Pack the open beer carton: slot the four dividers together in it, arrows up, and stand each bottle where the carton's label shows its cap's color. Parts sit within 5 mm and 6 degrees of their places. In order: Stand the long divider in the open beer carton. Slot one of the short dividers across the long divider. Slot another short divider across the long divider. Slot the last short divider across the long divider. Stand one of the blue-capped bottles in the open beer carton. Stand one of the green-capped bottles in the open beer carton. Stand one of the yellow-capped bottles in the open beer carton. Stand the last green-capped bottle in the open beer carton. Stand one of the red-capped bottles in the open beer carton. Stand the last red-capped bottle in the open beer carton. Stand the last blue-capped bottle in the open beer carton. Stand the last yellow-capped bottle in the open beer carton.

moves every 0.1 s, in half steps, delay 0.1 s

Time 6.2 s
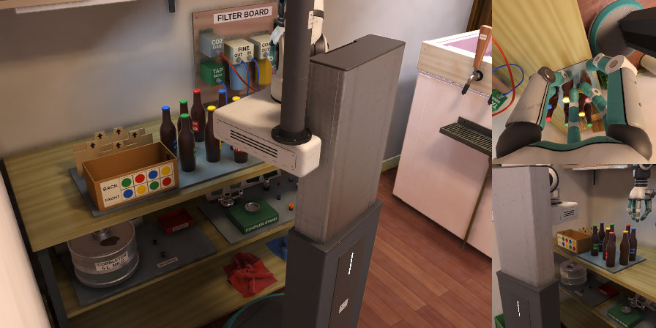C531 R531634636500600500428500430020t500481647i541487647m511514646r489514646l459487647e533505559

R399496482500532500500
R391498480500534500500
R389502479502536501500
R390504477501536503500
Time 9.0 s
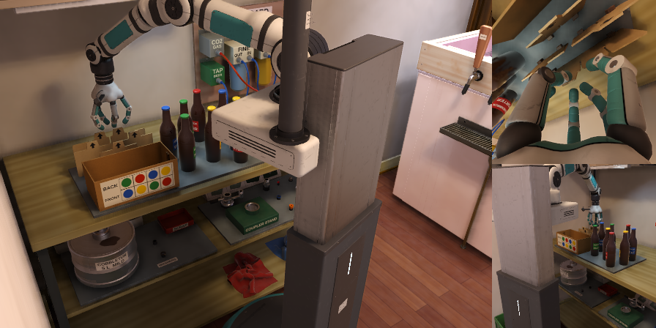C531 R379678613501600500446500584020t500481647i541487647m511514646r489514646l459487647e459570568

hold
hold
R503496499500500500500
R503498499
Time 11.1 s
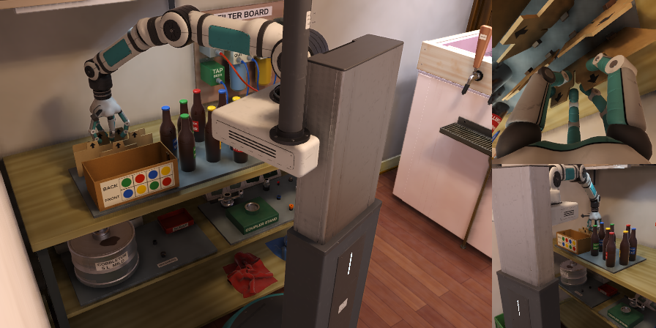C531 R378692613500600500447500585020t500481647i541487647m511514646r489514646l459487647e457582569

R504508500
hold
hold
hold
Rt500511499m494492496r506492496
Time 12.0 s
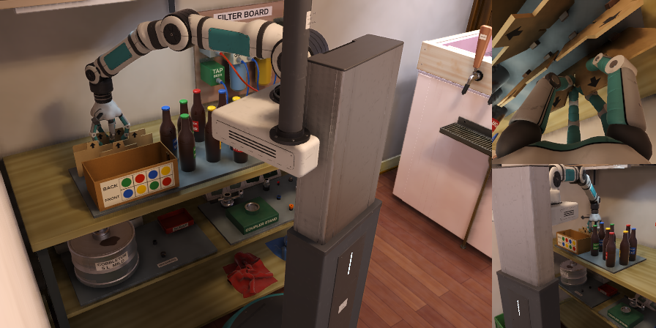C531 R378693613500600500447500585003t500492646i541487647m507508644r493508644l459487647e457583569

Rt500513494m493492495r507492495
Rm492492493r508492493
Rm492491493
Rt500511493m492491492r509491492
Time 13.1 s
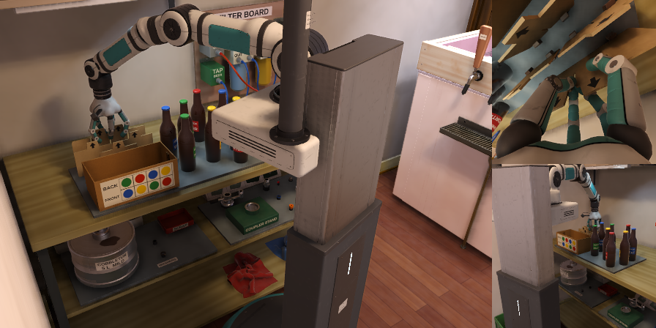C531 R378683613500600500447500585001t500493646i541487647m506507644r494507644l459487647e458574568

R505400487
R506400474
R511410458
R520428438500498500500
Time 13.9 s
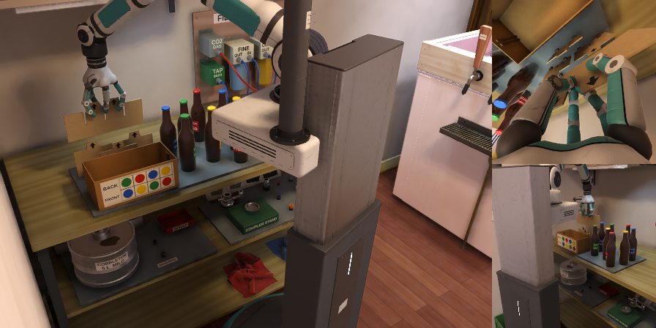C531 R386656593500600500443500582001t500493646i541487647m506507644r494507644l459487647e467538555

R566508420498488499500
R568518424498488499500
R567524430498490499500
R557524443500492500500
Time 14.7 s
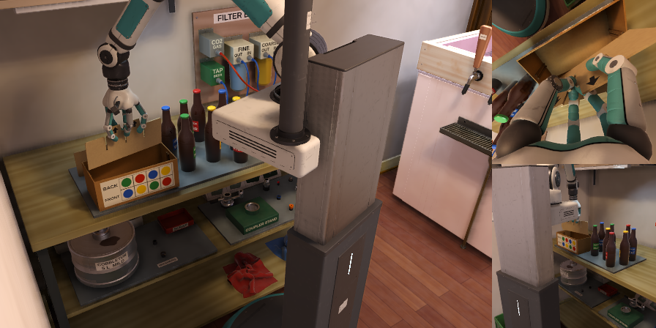C531 R406663568500600500434500575001t500493646i541487647m506507644r494507644l459487647e473526546

hold
hold
R503498502498500499500
R502498504496502495500
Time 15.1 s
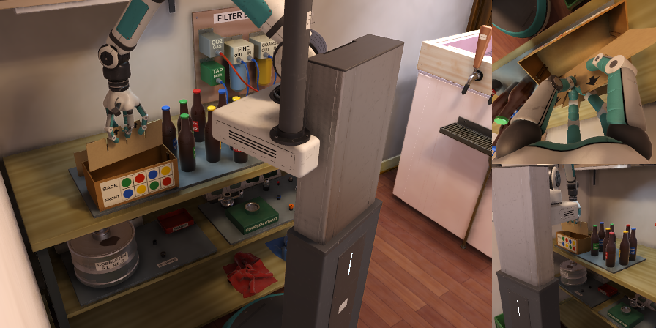C531 R407663568501600499434501575001t500493646i541487647m506507644r494507644l459487647e473526546

R502500504491502492500
R501500503490502489500
R501498503492502490500
R501498503494502494500
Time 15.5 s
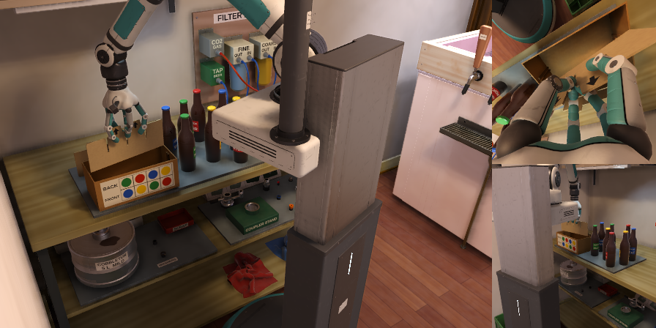C531 R406663568508599493435511575001t500493646i541487647m506507644r494507644l459487647e471529548

R502502501
R503506499
R504510500500502500500
R504512500500506500500
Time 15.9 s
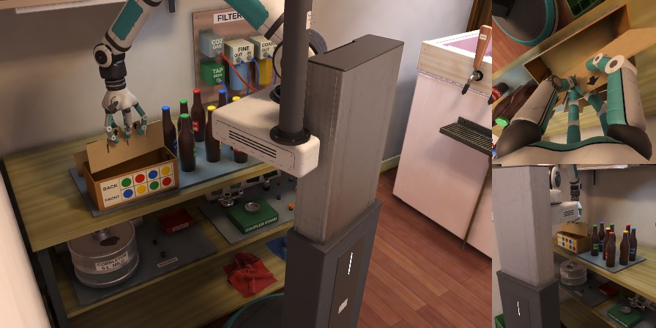C531 R406665568508599492436512576001t500493646i541487647m506507644r494507644l459487647e470531549

R502510501500514500500
R502506501500520500500
R504502500500520500500
R504500500500518500500
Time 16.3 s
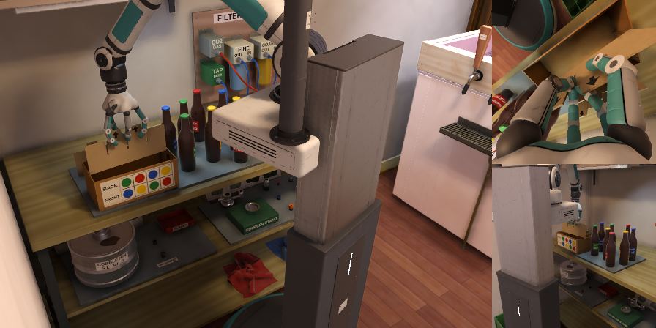C531 R406667568507599491447512584001t500493646i541487647m506507644r494507644l459487647e469532549

hold
R503500499
hold
hold
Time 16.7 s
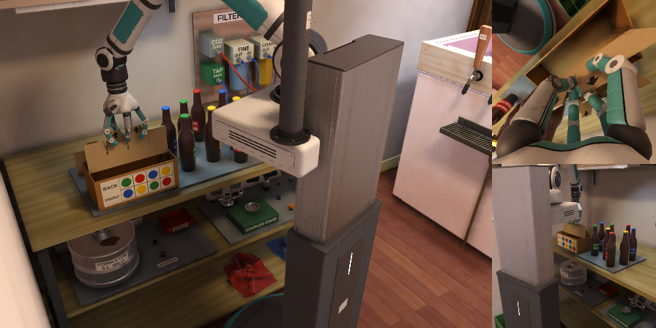C531 R406667568507599490450512586001t500493646i541487647m506507644r494507644l459487647e469532549

hold
R503500502
R502502501
R503504499
R503506499
R504506500
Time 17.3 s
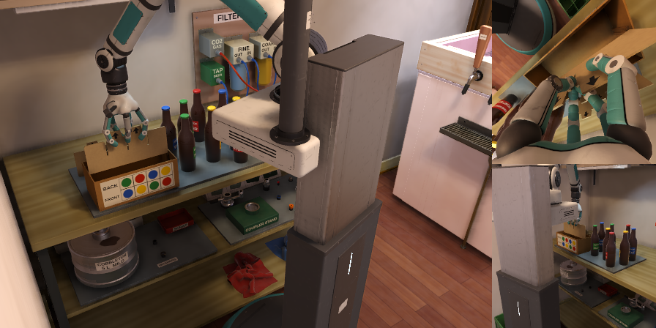C531 R406668568507599490450512586001t500493646i541487647m506507644r494507644l459487647e468533550

R502506501
hold
hold
hold
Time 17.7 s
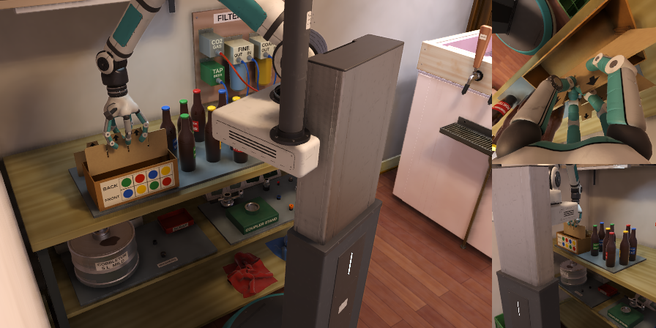C531 R406670568507599490450512586001t500493646i541487647m506507644r494507644l459487647e468533550

hold
R504508500
R504520500
R503538499
R503552499
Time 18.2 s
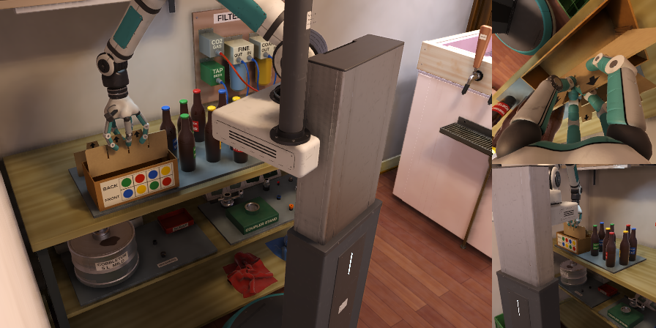C531 R406673568507599490450512586001t500493646i541487647m506507644r494507644l459487647e466536551

R503560499
R504560500
R504554500
R502544501
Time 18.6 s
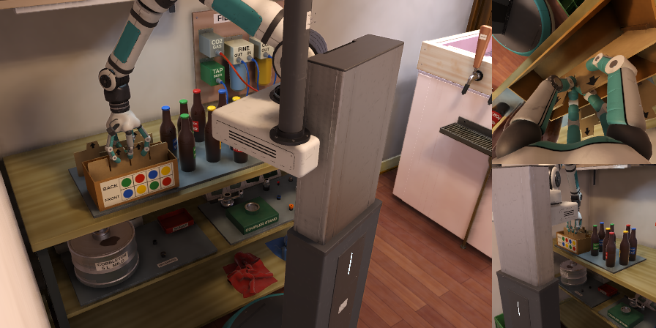C531 R406686568507599490450512585001t500493646i541487647m506507644r494507644l459487647e461544552

R502530501
R503516499
R503506499
hold
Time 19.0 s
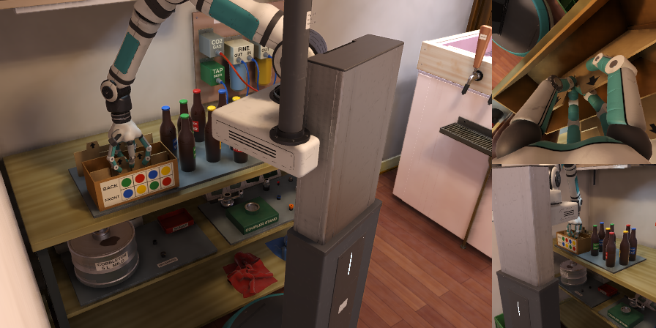C531 R406692568507599490450512586000t500493646i541487647m506507644r494507644l459487647e460548553

hold
Rt500491500m504505500r496505500
hold
Rt500491500
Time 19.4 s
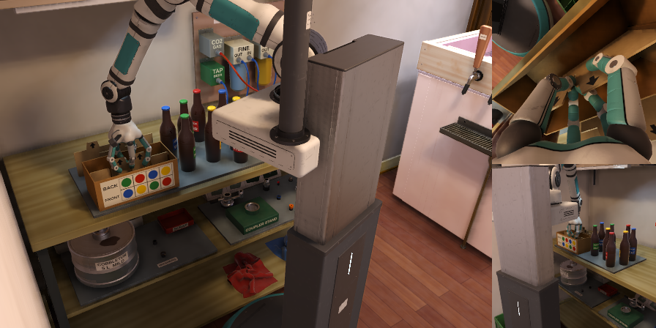C531 R406692568507599490450512586008t500488646i541487647m508509643r492509643l459487647e460548553

Rt500491500m504506501r496506501
Rt500496500m502505502r498505502
Rm501503502r499503502
Rt500501501m500501502r500501502
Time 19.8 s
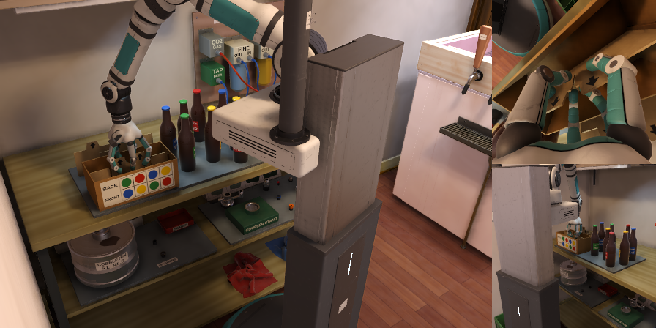C531 R406692568507599490450512586022t500481646i541487647m511515645r489515646l459487647e460548553

hold
Rt500501500m500500501
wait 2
R504484500
R504470500
R502450501
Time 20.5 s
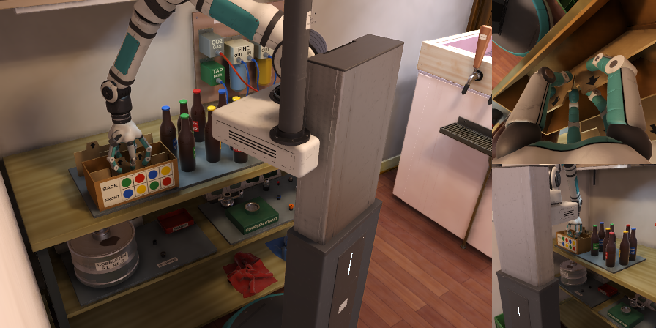C531 R406690568507599490450512586021t500482646i541487647m511515646r489515646l459487647e461546553

R502440501
R500448504
R496464511502500501500
R482472531505500503500
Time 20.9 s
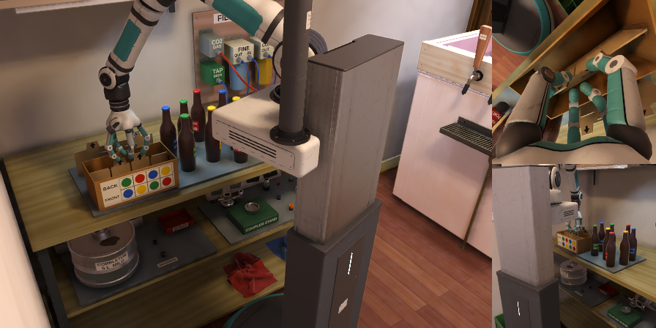C531 R406680569507599491449512586021t500482646i541487647m511515646r489515646l459487647e464539552

R469474553506500506500
R457484572508498507500
R451494583508498507500
R454504575508498507500
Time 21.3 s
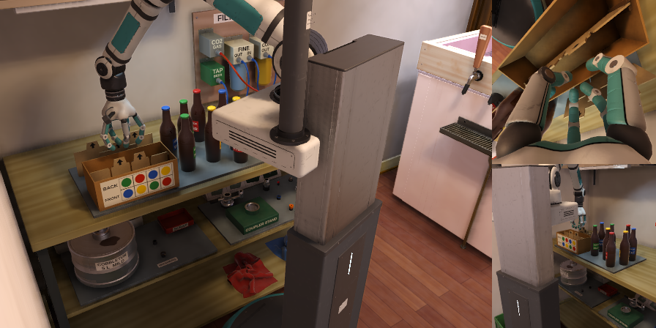C531 R398676581503600496448505586021t500482646i541487647m511515646r489515646l459487647e464543556

R465512556509498505500
R481510533
R494506515
R500500504501500503500
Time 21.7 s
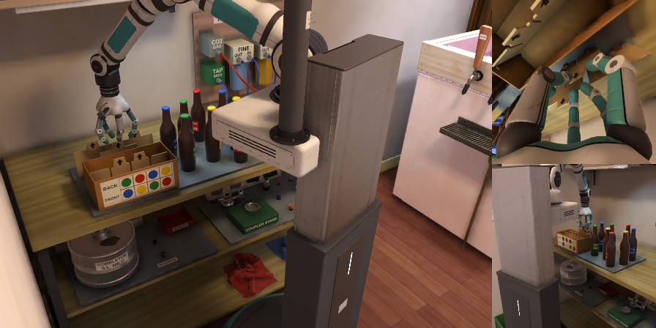C531 R391678592501600500448501585021t500482646i541487647m511515646r489515646l459487647e462549559

hold
hold
hold
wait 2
R504506500
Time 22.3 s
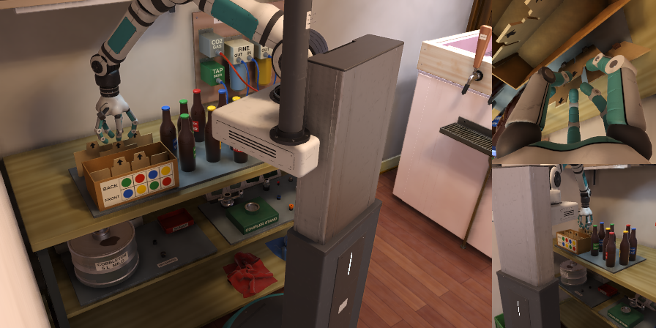C531 R391678592500600500448500585021t500482646i541487647m511515646r489515646l459487647e462549559

R504514500
R503524499
R503530499
R503528499
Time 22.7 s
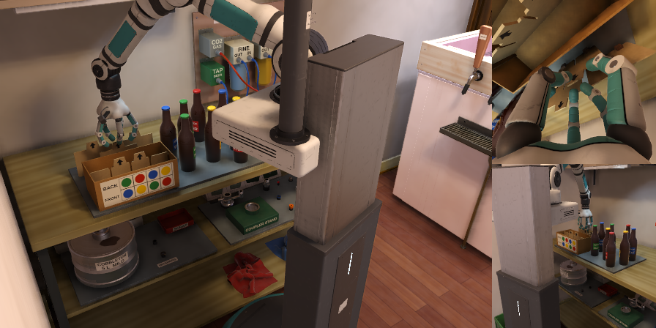C531 R391684592500600500448500585021t500482646i541487647m511515646r489515646l459487647e460552560

R503518499
R503506499
hold
hold
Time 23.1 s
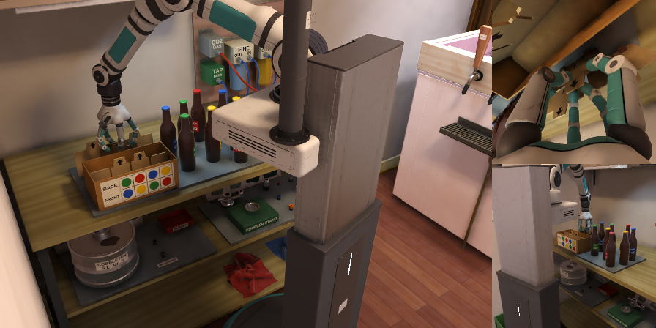C531 R391686592500600500448500585021t500482646i541487647m511515646r489515646l459487647e460554560

hold
Rt500510500m494493498r506492497
Rt500510499m494492496
Rt500512498m494491496r506492497
Rt500508497m494491495r506492496
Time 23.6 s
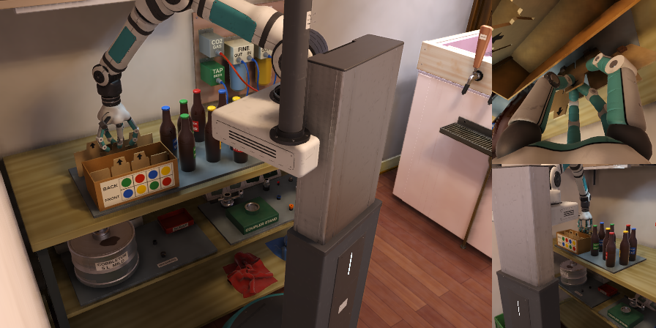C531 R391686592500600500448500585004t500491646i541487647m507508644r493508644l459487647e460554560

Rt500509496m493492495r507492495
Rt500513493m493492494r508491493
Rt500516491m492492494
Rt500518489m491491492
Rt500520487
Rt500521485
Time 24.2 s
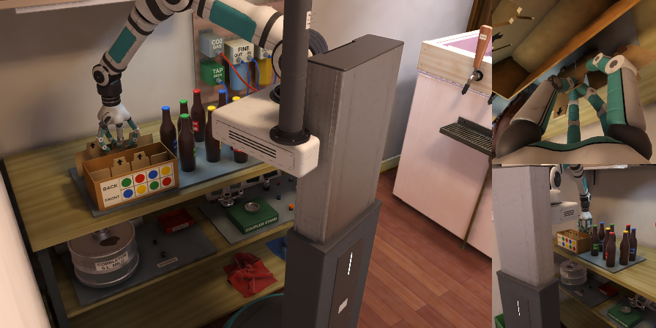C531 R391686592500600500448500585001t500494646i541487647m506508644r494508644l459487647e460554560

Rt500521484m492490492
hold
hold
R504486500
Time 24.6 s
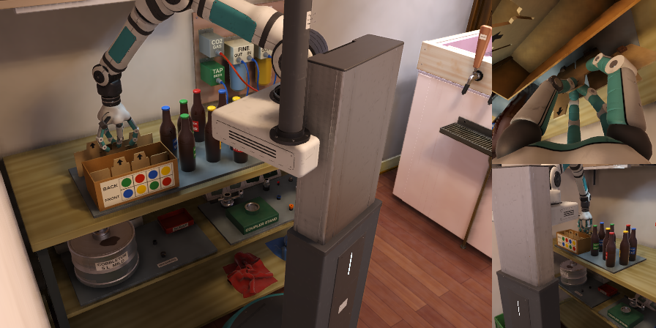C531 R391686592500600500448500585001t500496645i541487647m506509645r494509645l459487647e460554560

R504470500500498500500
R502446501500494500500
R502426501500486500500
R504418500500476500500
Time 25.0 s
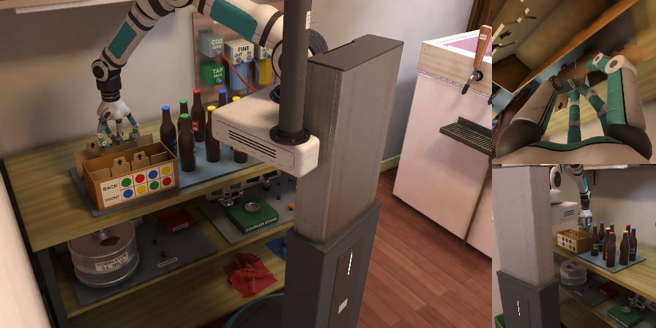C531 R391678592500600500445500583002t500498643i541487647m506511645r494511646l459487647e462547559

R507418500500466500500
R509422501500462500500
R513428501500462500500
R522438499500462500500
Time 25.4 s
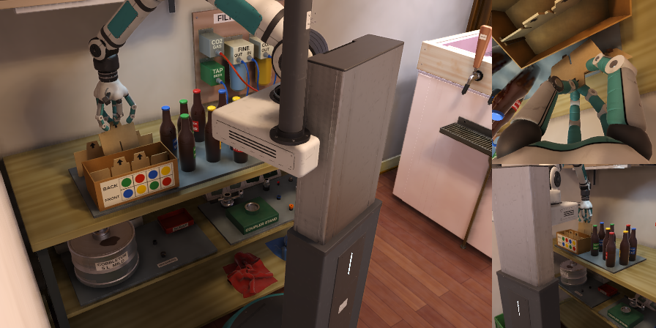C531 R392660592499600500424499565002t500499643i541487647m506512646r494512646l459487647e468537557

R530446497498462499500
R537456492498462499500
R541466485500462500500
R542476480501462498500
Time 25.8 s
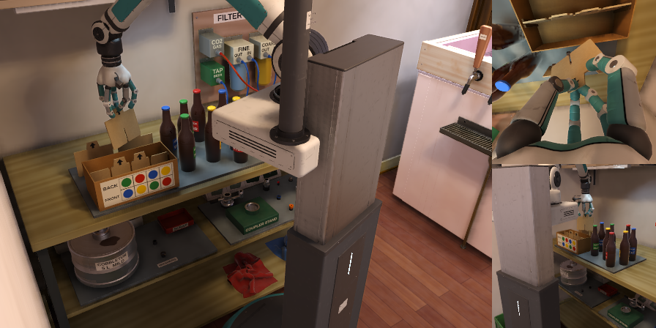C531 R399651590499600500409500541002t500499643i541487647m506512646r494512646l459487647e474528554

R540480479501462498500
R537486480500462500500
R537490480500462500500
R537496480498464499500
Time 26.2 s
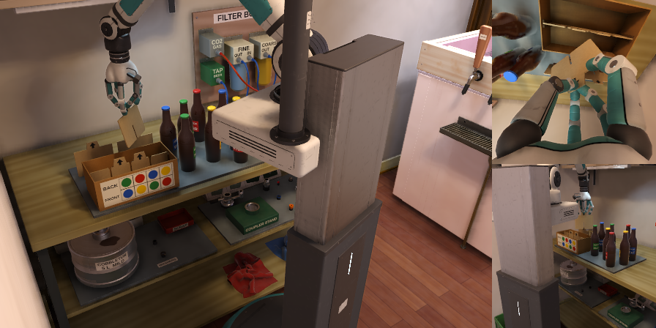C531 R406648586500600500401500517002t500499643i541487647m506512646r494512646l459487647e480522551

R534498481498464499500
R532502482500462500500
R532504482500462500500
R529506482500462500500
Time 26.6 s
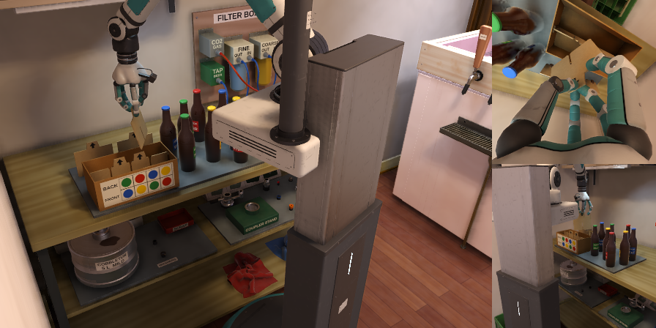C531 R413649582500600500401500485002t500499643i541487647m506512646r494512646l459487647e483518549

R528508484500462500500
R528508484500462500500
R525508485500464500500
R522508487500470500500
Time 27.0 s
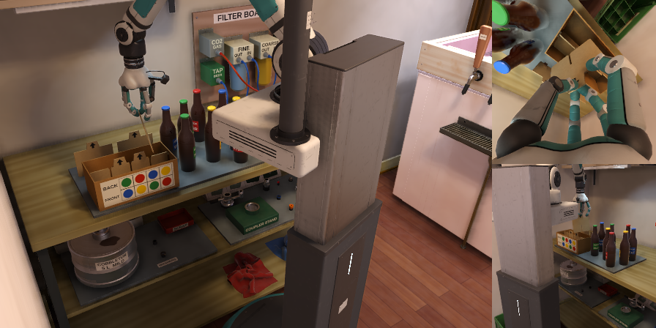C531 R418650579500600500408500461002t500499643i541487647m506512646r494512646l459487647e485517548

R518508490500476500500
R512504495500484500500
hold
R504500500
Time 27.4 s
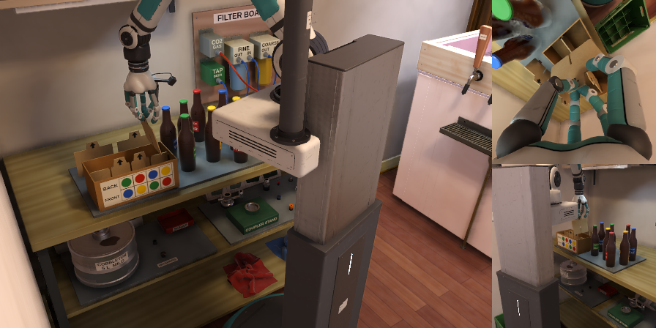C531 R421652577500600500415500448002t500499643i541487647m506512646r494512646l459487647e485516547

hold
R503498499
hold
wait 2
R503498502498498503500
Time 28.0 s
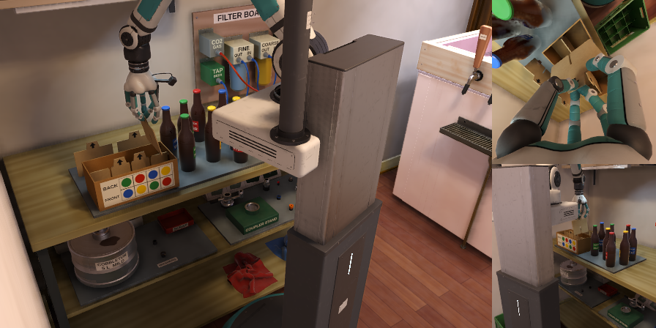C531 R421652577500600500415500448002t500499643i541487647m506512646r494512646l459487647e485516547

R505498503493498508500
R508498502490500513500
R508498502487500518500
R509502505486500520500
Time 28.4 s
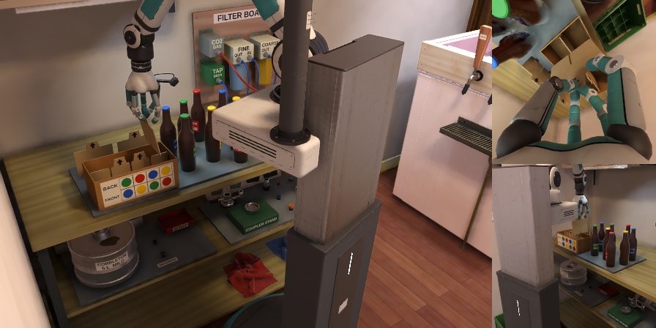C531 R421652577494600495415492447002t500499643i541487647m506512646r494512646l459487647e488515549

R509506505487498518500
R505514503491498511500
R503518502
R503512499
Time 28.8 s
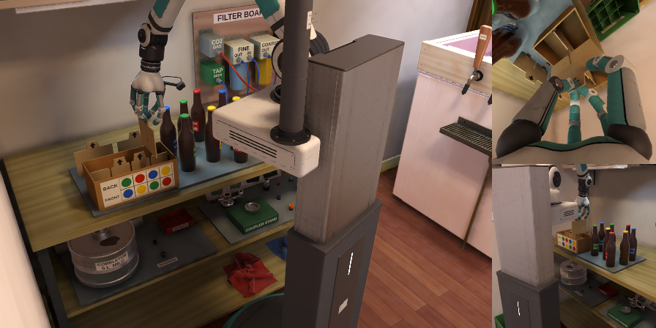C531 R422655578483598487417479448002t500499643i541487647m506512646r494512646l459487647e489516552

R503502499
hold
hold
R503508499
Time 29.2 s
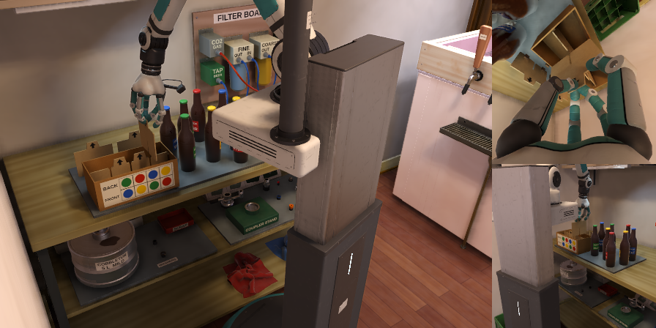C531 R422656578483598487417479448002t500499643i541487647m506512646r494512646l459487647e488516552

R503516499
R504522500
R504526500
R504534500
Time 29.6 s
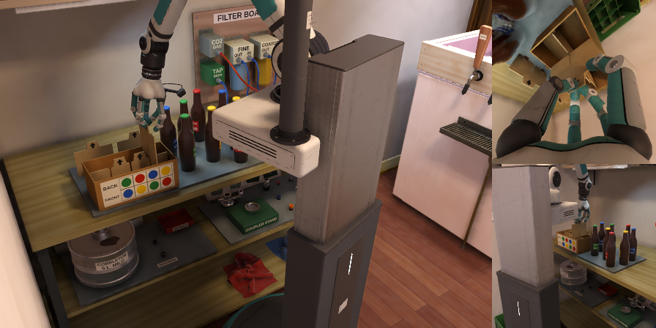C531 R422661577484598487417479448002t500499643i541487647m506512646r494512646l459487647e486518554

R502542501
R503554499
R503564499
R504566500
